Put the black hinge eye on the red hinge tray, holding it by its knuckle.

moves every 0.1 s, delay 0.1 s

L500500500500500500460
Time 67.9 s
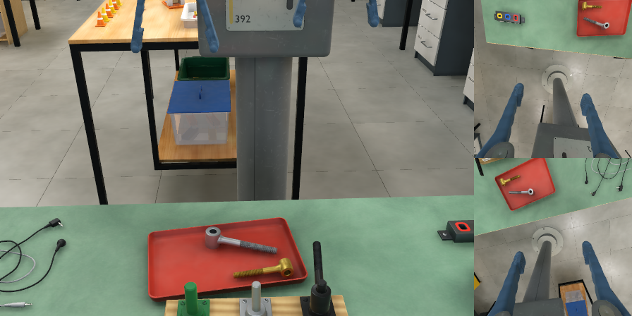C530 R470568463500600500400500505124e393525485 L544562477500600500400500504124e623523470

L498503491500500500460
L495508477499499500460
L492514459497496499500
L489518444494493498500
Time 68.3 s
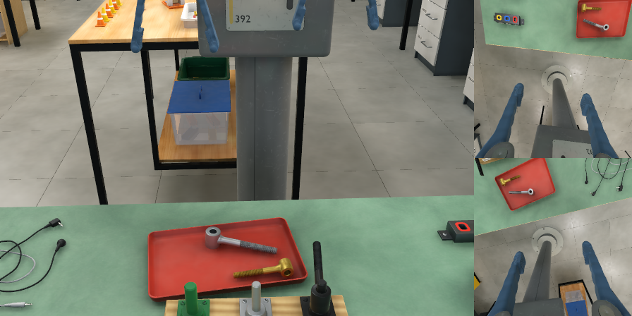C530 R470568463500600500400500505124e393525485 L543563473500600500400500503124e622523470

L487521435491490498500
L487522431488489497500e482504489
L487523429487488497460
L487523429487488497466
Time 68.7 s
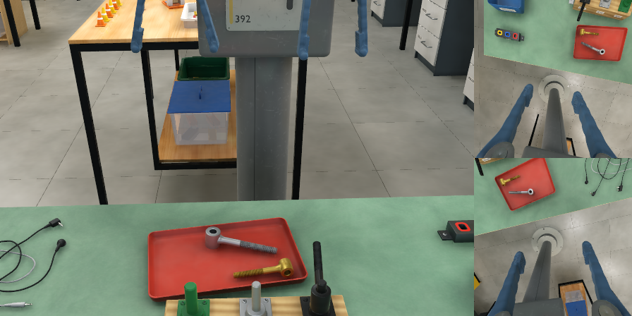C530 R470568463500600500400500505124e393525485 L539570453503600492400503493084e618524467

L486523429487487497500
L486523429487487498500
L486523429487487498500e471511485
L486523428487488497500e468513485
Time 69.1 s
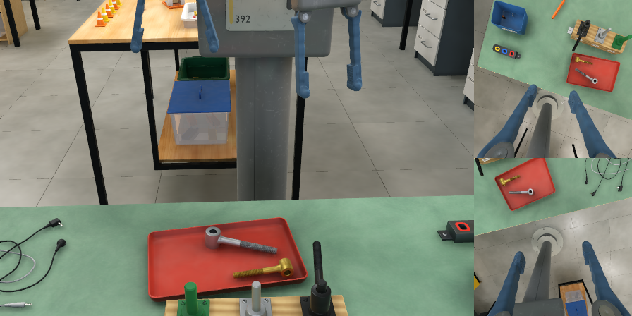C530 R470568463500600500400500505124e393525485 L534577430509598481402504478058e610525463

L486523428487488497500e465515485
L486523429487488497500e462515485
L487523429487488497500e461516486
L487524430487488497500e457512488
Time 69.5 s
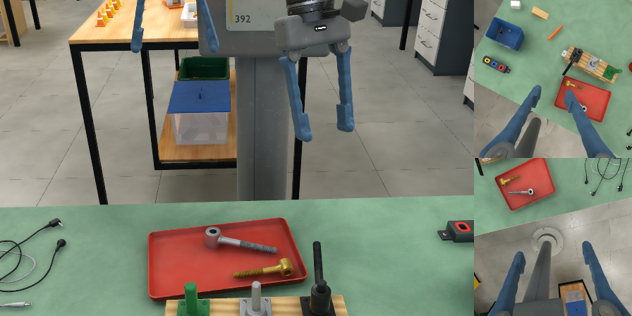C530 R470568463500600500400500505124e393525485 L530585408515594471407504465053e599530458

L487525430487488497500e454512490
L488528431487488498500e451511492
L489531434489490498500e450516494
L491535439491492499500
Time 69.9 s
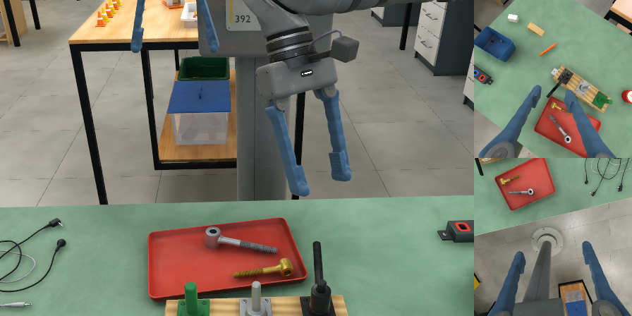C530 R470568463500600500400500505124e393525485 L526593385523589462412502452053e584533454

L493537448
L496538458496498500500
L499535470
L501530480
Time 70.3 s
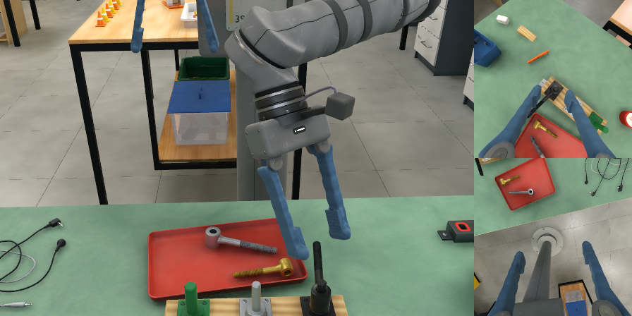C530 R470568463500600500400500505124e393525485 L524605369527587459415501447053e569541453

L501522489
hold
hold
hold
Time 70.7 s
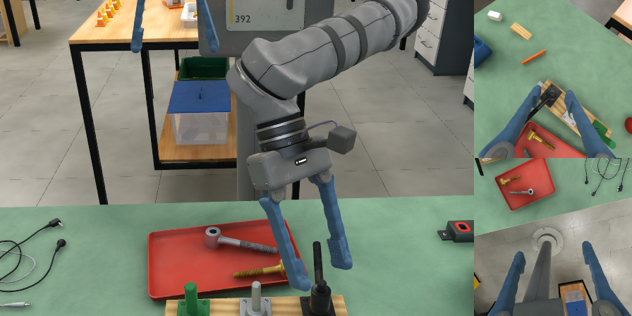C530 R470568463500600500400500505124e393525485 L524612365527587458415500447053e564547453

hold
L501507498
L502513497
L503518497
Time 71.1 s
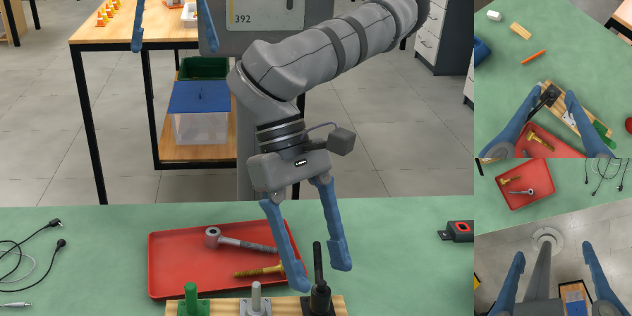C530 R470568463500600500400500505124e393525485 L524613365526587458415500447053e565548453

L502518497
L502516498
L501513498
L501508499
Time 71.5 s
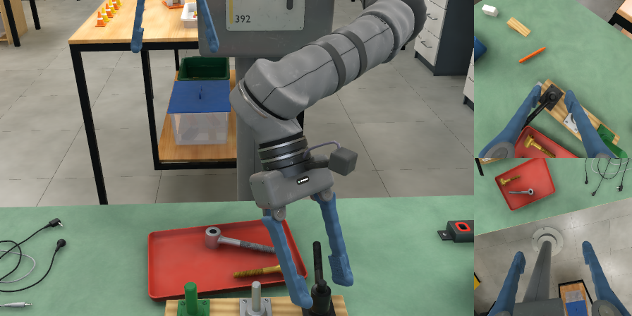C530 R470568463500600500400500505124e393525485 L525618364526587458415500447053e564551453

hold
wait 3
L500500500500500500460
L500500500500500500460
L500500500500500500460
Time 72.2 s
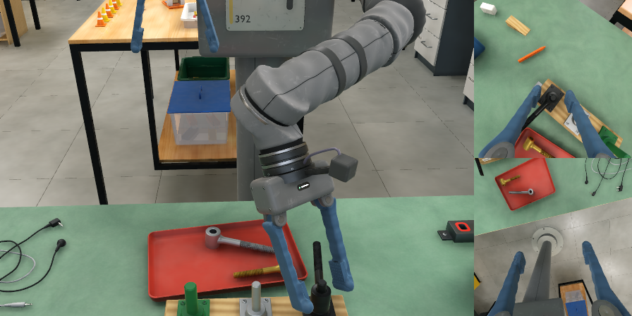C530 R470568463500600500400500505124e393525485 L525620364526587458415500447053e564552453

hold
L500500500500500500460
L500500500500500500471
hold
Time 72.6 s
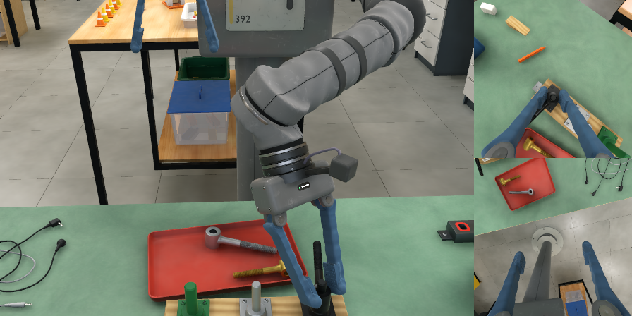C530 R470568463500600500400500505124e393525485 L526620364526587458415500447025e564552453

hold
L500498500
L500494500
L500488500
L500482500
L500478500
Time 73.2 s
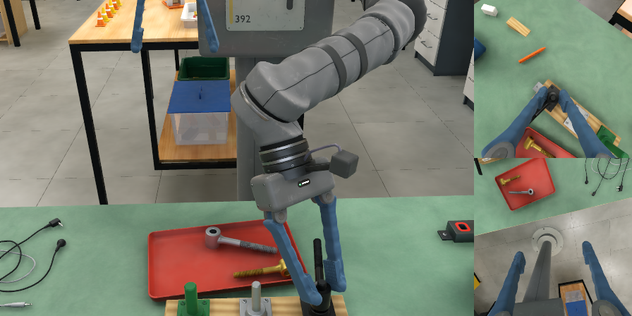C530 R470568463500600500400500505124e393525485 L526618364526587458415500447025e564552453

L500474500
L500471500
L500471500
L500475500
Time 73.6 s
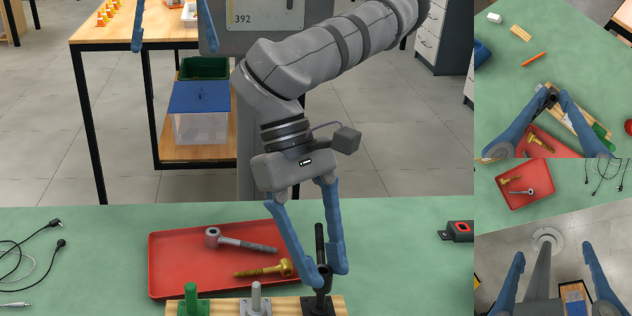C530 R470568463500600500400500505124e393525485 L525610364526587457415500447025e564547453

hold
L500493500
hold
hold
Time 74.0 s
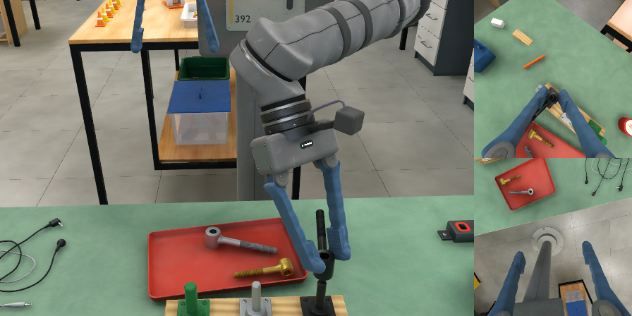C530 R470568463500600500400500505124e393525485 L526605364526587457415500447025e565543453

L491499505
L482499510500502500500
L470500515500507500500
L464501517500514500500
L461503518500519501500
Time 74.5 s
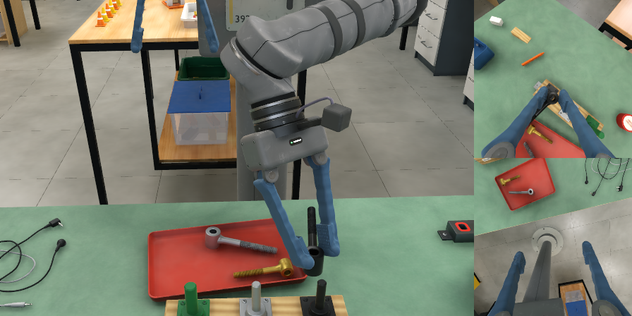C530 R470568463500600500400500505124e393525485 L521605366525586457414500449025e563543453

L461504519499523501500
L461506519499524502500
L462507519499525501500e513509498
L462509518500525501500
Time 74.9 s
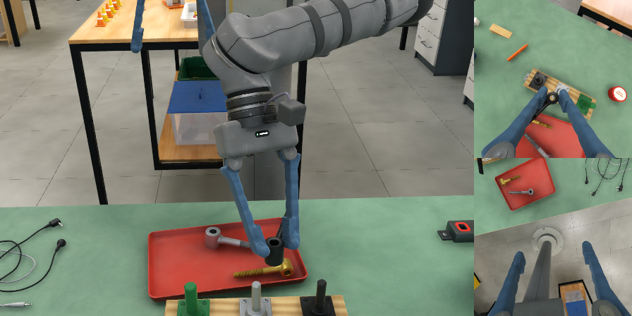C530 R470568463500600500400500505124e393525485 L509606372514586451405499470025e566543453

L462510519500525501500
L462510518499525501500
L462510519499525502500
L462510519499525502500
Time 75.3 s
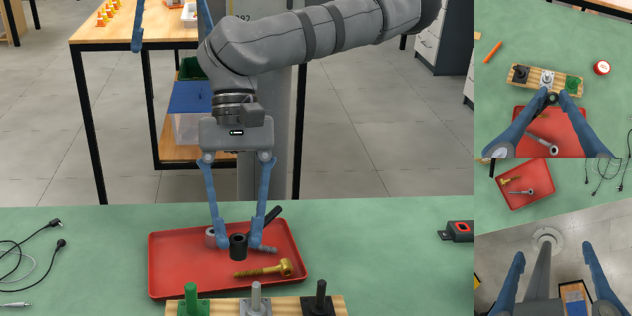C530 R470568463500600500400500505124e393525485 L496609378500586449400498497025e569546453

L462511519500525502500
L462513519499524501500
L463518519499522501500
L466525517499517501500
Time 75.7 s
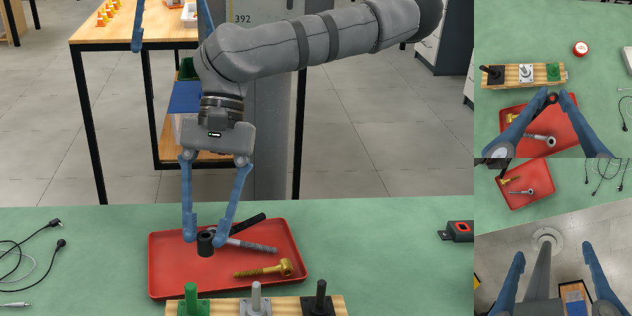C530 R470568463500600500400500505124e393525485 L484613384484585450403496525025e570550453

L471531515
L480533510
L488530506
L495520503
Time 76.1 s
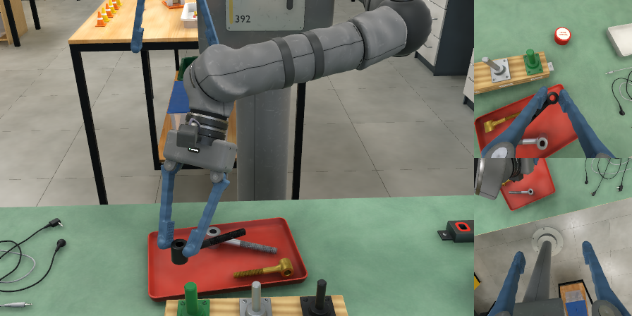C530 R470568463500600500400500505124e393525485 L474622389476585452408496539025e566556453

hold
hold
hold
hold
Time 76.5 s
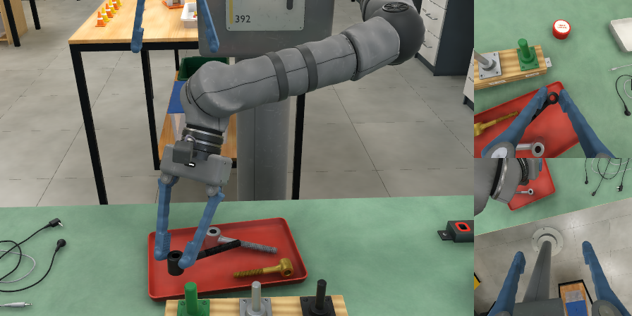C530 R470568463500600500400500505124e393525485 L473627390476584452408495539025e565559454

L500505500e499507501
L500510500
L500515500499500500500
L500514500
L500513501
